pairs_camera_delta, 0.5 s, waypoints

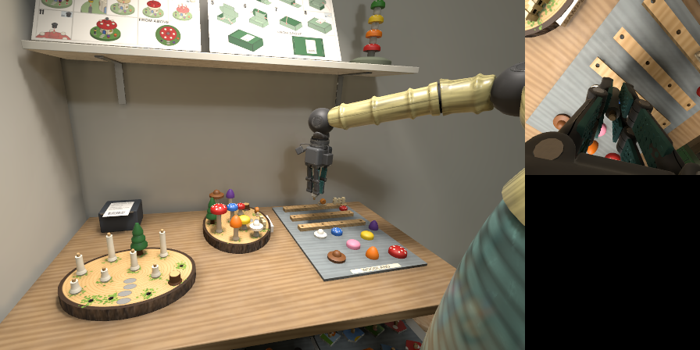R 186 45 963, -3 96 29, 76 -17 63, 12. Base. Camera 480, 4 -96 -29

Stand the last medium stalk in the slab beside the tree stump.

position x=-157 y=+37 z=-103 rotation rx=-0.2 ry=-0.1 rz=+0.1 grip=-12 | base forward=+0 left=+0 turn_left=+0.0
